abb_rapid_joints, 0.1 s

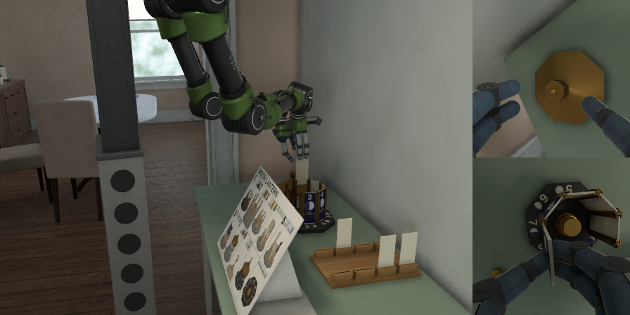R joints -38 24 75 16 -71 137, 532 143 237, 8 -15 -99, -23 -96 13, 0, tips 0 -8 145, 12 7 146, -12 6 147. L joints 19 15 78 18 -100 22, 598 363 179, 48 13 -87, -60 -68 -43, 59, tips 0 39 145, 12 -38 146, -12 -38 146. Torso joints 816. Base. Camera -138 -1228 682, 28 92 -29, 95 -30 -2
T_ROB_R: MoveAbsJ [-38.3,23.8,75.3,16.5,-70.6,137.2], vmax, fine, tool0;
T_ROB_R: g_MoveTo 0.0;
T_ROB_R: Set_thumb [0.0,-8.0,144.5];
T_ROB_R: Set_index [11.5,7.0,146.0];
T_ROB_R: Set_middle [-11.5,6.4,146.7];
T_ROB_L: MoveAbsJ [19.5,15.0,77.9,18.3,-99.9,22.4], vmax, fine, tool0;
T_ROB_L: g_MoveTo 59.3;
T_ROB_L: Set_thumb [0.0,38.5,145.1];
T_ROB_L: Set_index [11.5,-37.9,146.5];
T_ROB_L: Set_middle [-11.5,-37.9,146.5];
Set_torso [815.8];
Set_base [0.0,0.0,0.0];

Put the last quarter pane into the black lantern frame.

T_ROB_R: MoveAbsJ [-38.3,23.9,66.9,17.6,-62.5,134.4], vmax, fine, tool0;
T_ROB_R: Set_thumb [0.0,5.0,138.5];
T_ROB_R: Set_index [11.5,-2.9,141.2];
T_ROB_R: Set_middle [-11.5,-5.8,141.1];
T_ROB_L: g_MoveTo 59.5;
T_ROB_L: Set_thumb [0.0,38.8,145.2];
T_ROB_L: Set_index [11.5,-38.4,146.5];
T_ROB_L: Set_middle [-11.5,-38.4,146.5];
Set_base [0.1,-0.2,0.0];
